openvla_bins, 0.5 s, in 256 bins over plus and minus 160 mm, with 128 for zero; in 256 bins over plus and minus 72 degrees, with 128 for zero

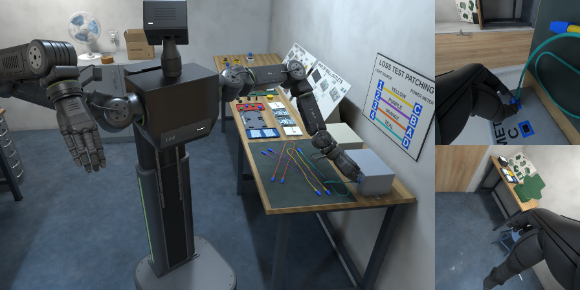R -256 16 661, 1 85 52, 57 42 -70, 81, tips 13 -10 103, 18 89 104, 3 90 105, -11 90 102, -24 88 86. L 542 132 1271, 73 54 41, -10 -51 86, 3, tips 13 -30 104, 13 -54 106, 6 -38 53, -9 -36 47, -19 -36 43. Base. Camera 836, -1 -86 -52

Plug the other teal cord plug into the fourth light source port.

128 128 128 128 128 128 255 128 128 128 128 128 128 128 128 128 128 128 128 128 128 128 103 92 146 128 102 113 45 128 133 128 128 126 127 128 129 134 128 130 134 128 129 132 128 128 128
